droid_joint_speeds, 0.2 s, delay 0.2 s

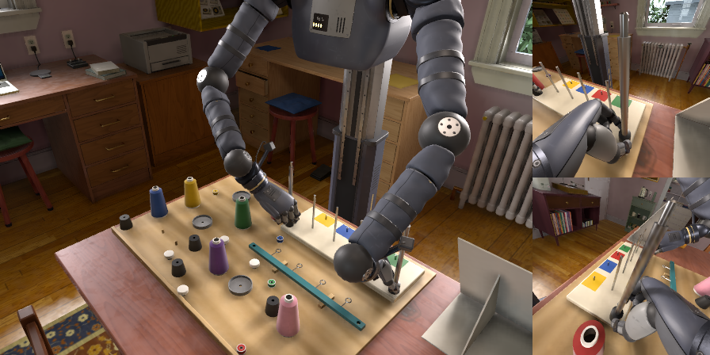R joints 35 19 -80 75 86 -51 -45, 316 32 57, -38 0 -93, 0 100 0, 11, tips 14 28 124, 15 64 125, 6 44 63, -10 41 57, -22 41 51. L joints 40 30 -70 43 75 -102 -120, 354 364 56, -34 44 -83, 79 61 0, 10, tips 15 -30 124, 15 -65 126, 6 -45 63, -10 -42 56, -22 -42 51. Torso joints 874. Base. Camera 1048 582 746, -65 -56 -52, -65 76 -1

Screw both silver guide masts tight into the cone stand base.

[0.00, 0.00, 0.00, 0.00, 0.00, 0.00, 0.00, 0.81, 0.001, -0.022, 0.000, 0.000, 0.022, 0.000, 0.000, 0.000, 0.012, -0.001, -0.007, 0.006, 0.002, -0.002, 0.005, 0.00, 0.00, 0.00, 0.00, 0.00, 0.00, 0.00, 0.81, 0.000, 0.021, 0.000, -0.001, -0.026, -0.002, 0.000, 0.003, 0.010, 0.000, 0.000, 0.005, 0.002, 0.002, 0.005, 0.000, 0.000, 0.000, 0.00]
